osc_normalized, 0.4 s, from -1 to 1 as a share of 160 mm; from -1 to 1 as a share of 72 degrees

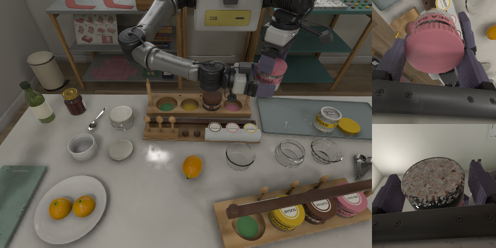R 582 62 246, 11 99 0, -99 11 0, 94. L 580 61 309, 0 0 -100, 77 -64 0, 78. Base. Camera 1133 -179 646, -68 -1 -74, -1 100 -1

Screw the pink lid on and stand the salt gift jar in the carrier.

[-0.001, 0.001, 0.000, 0.000, 0.000, 0.000, 0.00, -0.001, 0.000, 0.002, 0.007, 0.000, 0.002, -0.44, 0.000, 0.000, 0.000]
